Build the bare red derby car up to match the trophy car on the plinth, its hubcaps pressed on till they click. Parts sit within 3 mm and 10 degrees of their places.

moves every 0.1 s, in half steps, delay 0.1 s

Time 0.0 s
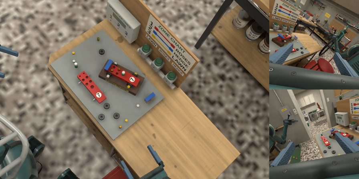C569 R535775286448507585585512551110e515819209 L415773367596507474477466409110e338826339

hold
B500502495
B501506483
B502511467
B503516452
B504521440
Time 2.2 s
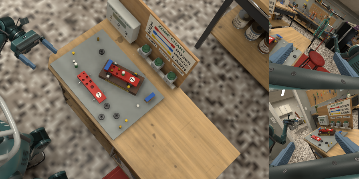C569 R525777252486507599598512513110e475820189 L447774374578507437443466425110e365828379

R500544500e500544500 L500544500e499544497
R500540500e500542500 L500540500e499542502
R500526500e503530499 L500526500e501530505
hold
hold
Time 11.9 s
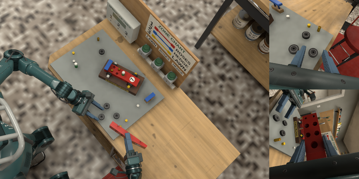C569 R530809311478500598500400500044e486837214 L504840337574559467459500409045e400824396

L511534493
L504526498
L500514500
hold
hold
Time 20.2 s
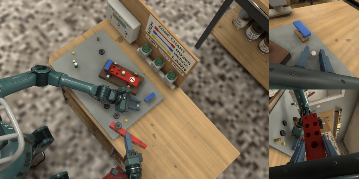C569 R530809311478500598500400500044e486836214 L550846351583555491489500401028e432823377

L502500501499500502472
L502496501
hold
hold
hold
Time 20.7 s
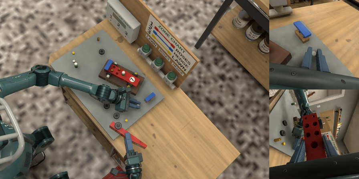C569 R530809311478500598500400500044e486837214 L551845352582556491489500401012e433822377

L501494498
L499476497
L494454494
L482432480502506501500
L470420464502512501500
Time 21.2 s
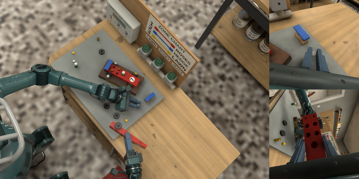C569 R530809311478500598500400500044e486836214 L550840351583556491489499401012e433821378

L461414456500514500500
L456410449500514500500
L456410449500516500500
L456412449500516500500e508464518
L456416449500516500500
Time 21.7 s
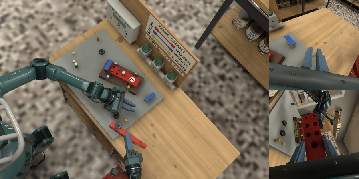C569 R530809311478500598500400500044e486836214 L540817339581556481477500403012e433815383

L454418448500516500500
L452422447499516502500
L452428444499518502500
L453442442500518500500
L457458443500518500500
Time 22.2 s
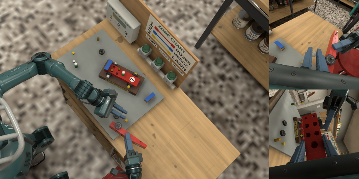C569 R530809311478500598500400500044e486836214 L527796325577556469463500407012e437806386

L479484453500512500500
L505510471
L513516486
hold
hold
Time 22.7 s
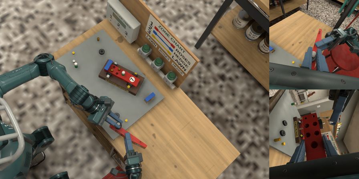C569 R530809311478500598500400500044e486836214 L522793315574556463455501411012e440804383

hold
hold
L500508500
L500518500
L500520500
L499516502500502500500
